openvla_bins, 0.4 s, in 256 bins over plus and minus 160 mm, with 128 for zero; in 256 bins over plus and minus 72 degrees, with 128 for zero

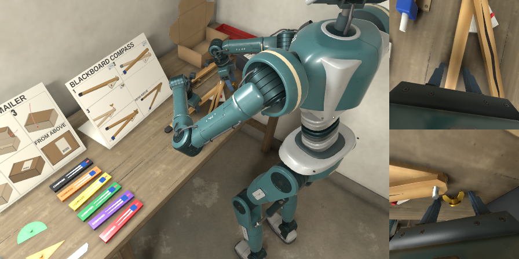R 181 -219 1505, 41 67 61, 18 -72 67, 66. L -5 -99 1393, 26 38 89, 77 47 -43, 44. Base. Camera 976, 0 -68 -74

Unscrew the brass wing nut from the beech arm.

128 128 128 128 128 128 61 128 128 128 128 128 128 102 128 128 128
